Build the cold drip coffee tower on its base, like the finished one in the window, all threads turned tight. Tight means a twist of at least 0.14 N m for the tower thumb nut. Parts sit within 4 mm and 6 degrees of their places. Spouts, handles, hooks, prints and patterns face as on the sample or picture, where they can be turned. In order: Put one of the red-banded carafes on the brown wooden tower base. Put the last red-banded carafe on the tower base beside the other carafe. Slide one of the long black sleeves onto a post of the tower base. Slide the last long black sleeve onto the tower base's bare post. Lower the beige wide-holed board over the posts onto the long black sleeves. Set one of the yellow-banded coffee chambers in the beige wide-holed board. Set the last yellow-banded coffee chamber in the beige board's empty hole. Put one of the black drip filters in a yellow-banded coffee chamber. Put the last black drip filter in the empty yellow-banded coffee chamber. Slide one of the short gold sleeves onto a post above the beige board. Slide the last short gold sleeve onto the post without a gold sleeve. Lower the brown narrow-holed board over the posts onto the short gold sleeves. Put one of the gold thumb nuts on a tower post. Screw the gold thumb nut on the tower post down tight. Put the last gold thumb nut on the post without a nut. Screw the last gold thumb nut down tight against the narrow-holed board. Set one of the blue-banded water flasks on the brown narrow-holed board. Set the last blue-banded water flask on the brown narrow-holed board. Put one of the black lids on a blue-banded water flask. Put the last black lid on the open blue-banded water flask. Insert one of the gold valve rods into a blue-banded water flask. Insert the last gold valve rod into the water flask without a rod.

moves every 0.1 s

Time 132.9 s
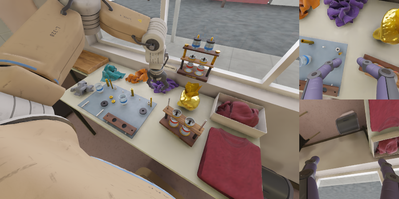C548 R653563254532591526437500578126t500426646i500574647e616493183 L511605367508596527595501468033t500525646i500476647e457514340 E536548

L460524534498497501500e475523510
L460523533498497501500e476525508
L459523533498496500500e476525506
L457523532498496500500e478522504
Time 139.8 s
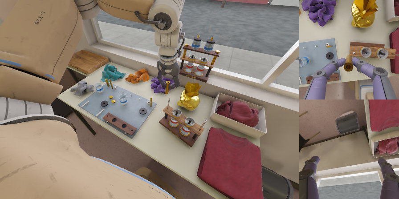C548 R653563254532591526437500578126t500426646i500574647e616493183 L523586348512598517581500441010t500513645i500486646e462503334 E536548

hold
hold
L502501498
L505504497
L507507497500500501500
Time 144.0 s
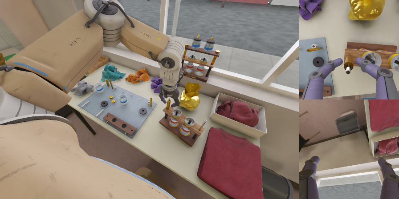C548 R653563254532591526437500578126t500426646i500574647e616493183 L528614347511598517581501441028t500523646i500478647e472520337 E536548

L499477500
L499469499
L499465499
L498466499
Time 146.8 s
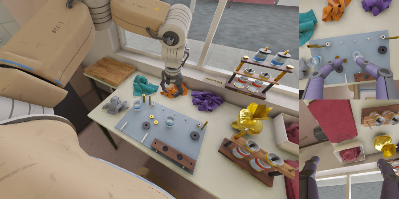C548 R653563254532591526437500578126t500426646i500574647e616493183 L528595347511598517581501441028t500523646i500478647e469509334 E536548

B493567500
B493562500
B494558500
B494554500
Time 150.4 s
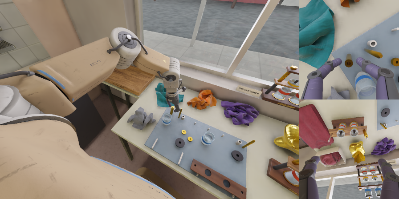C548 R653563254532591526437500578126t500426646i500574647e616493183 L537639356518598510550500413029t500522646i500477647e480538336 E536548

L498514499t500495500i500506500
L499506499t500495500i500506500
Lt500495500i500506500
Lt500495500i500506500
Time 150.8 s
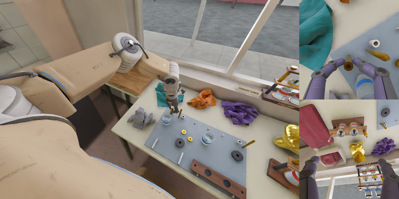C548 R653563254532591526437500578126t500426646i500574647e616493183 L538642356518598510550500413016t500516646i500484647e481541335 E536548

L498499500t500495500i500506500
Lt500498500i500501500
Lt500494498i500510496
Lt500488494i500519491
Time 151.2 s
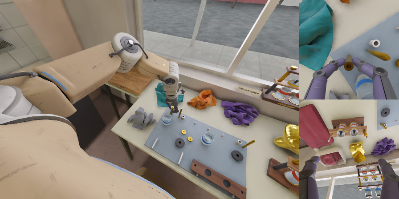C548 R653563254532591526437500578126t500426646i500574647e616493183 L537642357518598510550500413012t500514646i500486647e481541335 E536548

Lt500483491i500526486
L499497499i500525487
L499493499i500526487
L499487500t500484493
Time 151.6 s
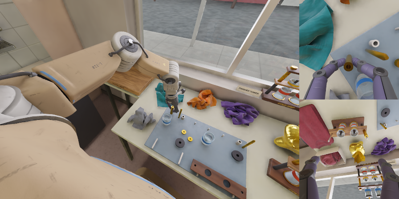C548 R653563254532591526437500578126t500426646i500574647e616493183 L537641356518598511550500413010t500513645i500487646e481540335 E536548

L499478500
L498469499
L498460499
L499454499
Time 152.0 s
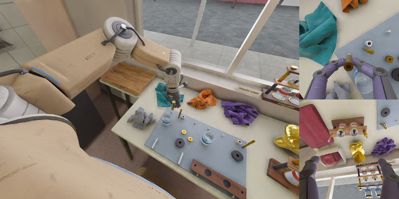C548 R653563254532591526437500578126t500426646i500574647e616493183 L537627356519598511550500413010t500513645i500487646e478532336 E536548

L499454500
L498459500
L498469499
L498479499
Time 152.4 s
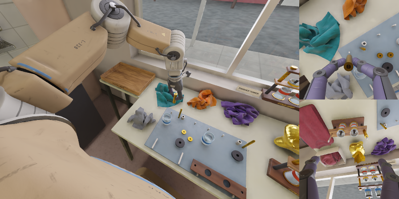C548 R653563254532591526437500578126t500426646i500574647e616493183 L537612356519598511550500413010t500513645i500487646e475521336 E536548

L499489500
hold
hold
hold
L498499499 B500498500
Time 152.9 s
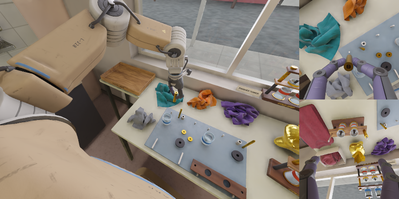C548 R653563254532591526437500578126t500426646i500574647e616493183 L538611357518598510550500413010t500513645i500487646e475520336 E536548

B501493499
B503486498
B504477497
B505469495
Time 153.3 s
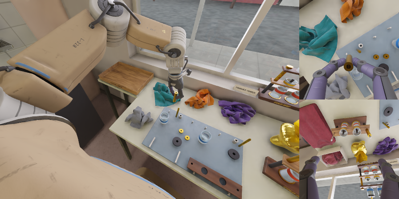C548 R653562254532591526437500578126t500426646i500574647e617493183 L538611356519598510550500413010t500513645i500487646e476520335 E536548

B506462494
B508456493
B509448493
B510443492
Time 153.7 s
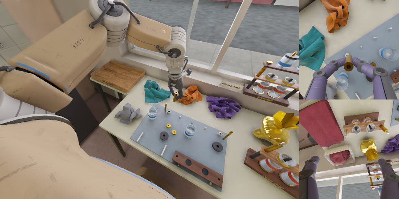C548 R653563254532591526437500578126t500426646i500574647e617493183 L538611356518598510550500413010t500513645i500487646e476520335 E536548

B510437491
B511435490
B511431490
B512429489
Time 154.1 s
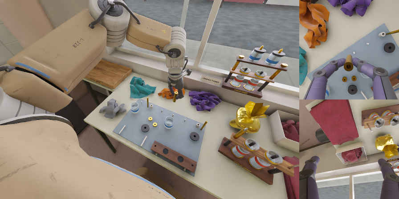C548 R653563254532591526437500578126t500426646i500574647e616493183 L537611356518598510550500413010t500513645i500487646e475520336 E536548

B512426489
B512428489
B512428489
B512428489
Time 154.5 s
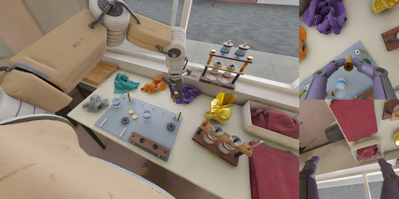C548 R653563254532591526437500578126t500426646i500574647e616493183 L537611356518598510550500413010t500513645i500487646e475520336 E536548

B511430490
B511432490
B511438491
B510443491
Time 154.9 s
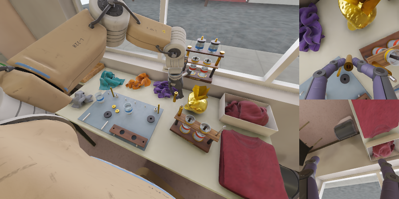C548 R652563254532591526437499578126t500426646i500574647e616493183 L537611357518598511550500413010t500513645i500487646e475520336 E536548

B509447492
B507454493
B506461495
B505468496
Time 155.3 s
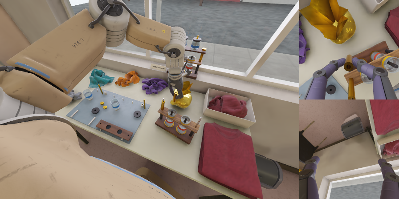C548 R652563254532591526437500578126t500426646i500574647e615493183 L537611357518598511550500413010t500513645i500487646e474520336 E536548

B504476496
B503483497
B502492499
hold
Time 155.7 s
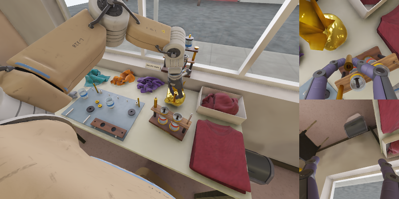C548 R652563254532591526437500578126t500426646i500574647e615493184 L537611357518598511550500413010t500513645i500487646e474520336 E536548

hold
hold
hold
hold
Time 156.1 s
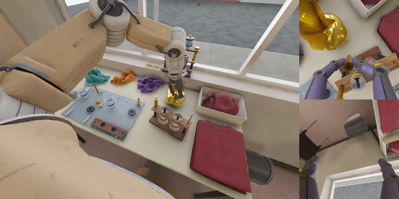C548 R653563254532591526437500578126t500426646i500574647e616493183 L537611356518598510550500413010t500513645i500487646e476520336 E536548

hold
hold
L499496496
L501493492500499500500
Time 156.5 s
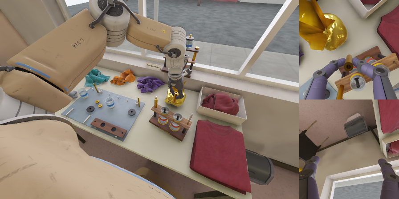C548 R653563254532591526437500578126t500426646i500574647e616493183 L538610356518598510550500413010t500513645i500487646e475519336 E536548

L503488487500498500500
L504485482500498500500
L505481476500497500500
L508476471500496500500
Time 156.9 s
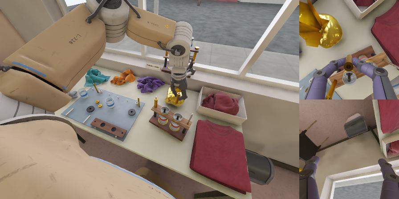C548 R653563254532591526437500578126t500426646i500574647e616493183 L540605349518598511553500415010t500513645i500487646e476516334 E536548

L509472466500496501500
L509470463500496501500
L509471463501496501500
L509474466500496501500
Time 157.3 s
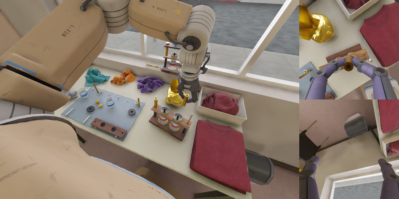C548 R653563254532591526437500578126t500426646i500574647e616493183 L544593335516598513558501418010t500513645i500487646e481508328 E536548

L507479472500496501500
L505483478500497500500
L503487483500498500500
L501491489
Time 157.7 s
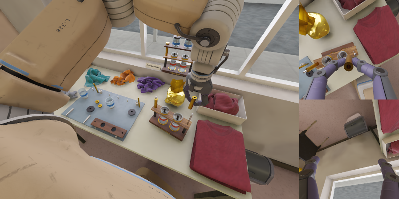C548 R653563254532591526437500578126t500426646i500574647e616493183 L547586325515598514561502421010t500513645i500487646e484504323 E536548

L500495494
hold
hold
hold
L502504498
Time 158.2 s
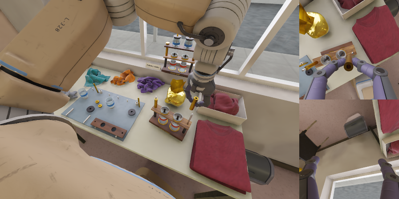C548 R653563254532591526437500578126t500426646i500574647e616493183 L547586323515598514562502421010t500513645i500487646e485503323 E536548

L505509497
L506513497
L505514497500499499500
L502510498
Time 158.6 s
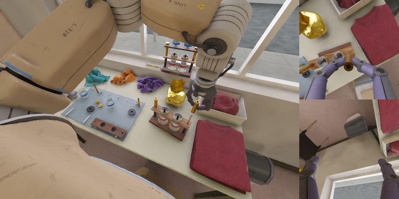C548 R653563254532591526437500578126t500426646i500574647e616493183 L550591322515598514562502422010t500513645i500487646e488506322 E536548

L499505499
L498502500
L498502500
L499503500
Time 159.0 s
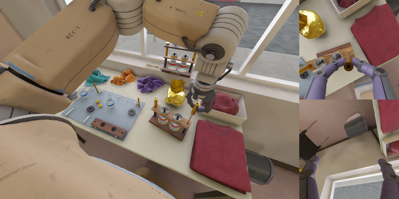C548 R653563254532591526437500578126t500426646i500574647e616493183 L550593322515598514562502422010t500513645i500487646e489508322 E536548

L499503499
hold
hold
hold
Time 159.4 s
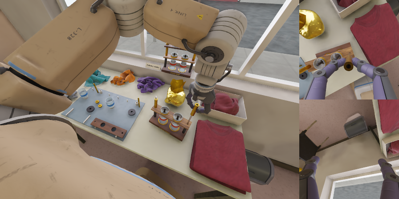C548 R653563254532591526437500578126t500426646i500574647e616493183 L550594322515598514562502422010t500513645i500487646e489508322 E536548

L498503500
L498509500
L498515500
L498519500
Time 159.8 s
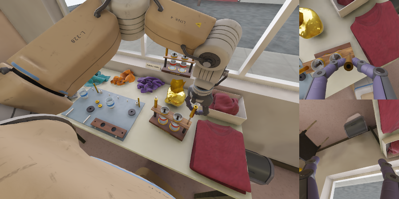C548 R653563254532591526437500578126t500426646i500574647e616493183 L550599322515598514562502422010t500513645i500487646e490511323 E536548

L498525499
L498527499
L498526500
L499523500
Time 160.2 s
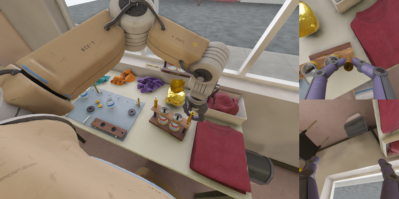C548 R653563254532591526437500578126t500426646i500574647e616493183 L550610322515598514562502422010t500513645i500487646e492518325 E536548

L499517499
L499511499
L498506500
L498502500
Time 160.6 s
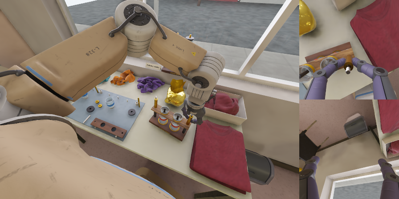C548 R653563254532591526437500578126t500426646i500574647e616493183 L550615322515598514562502422010t500513645i500487646e493522325 E536548

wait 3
Lt500491497i500513495
Lt500499500i500501500
L499499500t500502500i500498500
Lt500504500i500496500
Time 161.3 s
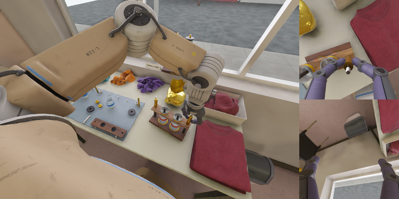C548 R653563254532591526437500578126t500426646i500574647e616493183 L550615322515598514562502422014t500515646i500485647e493522325 E536548

Lt500508500i500493500
Lt500508500i500493500
Lt500505500i500495500
Lt500501500i500498500
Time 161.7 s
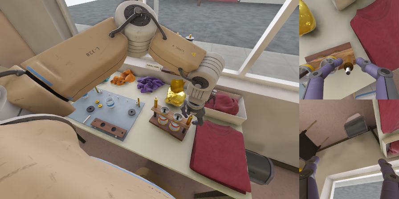C548 R653563254532591526437500578126t500426646i500574647e616493183 L550615322515598514562502422029t500523646i500478647e493522325 E536548

L498495500
L498488500
L498477500
L498465500
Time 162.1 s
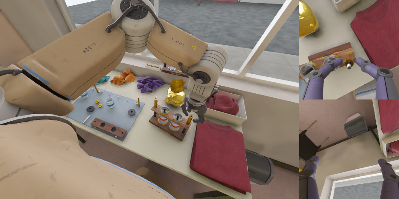C548 R653563254532591526437500578126t500426646i500574647e616493183 L550609322516598514562501422028t500522646i500478647e492519325 E536548

L494460501500498500500t500512500i500488500
L486461505499493501500t500519500i500481500
L477471509499488501500
L469486512499484501500
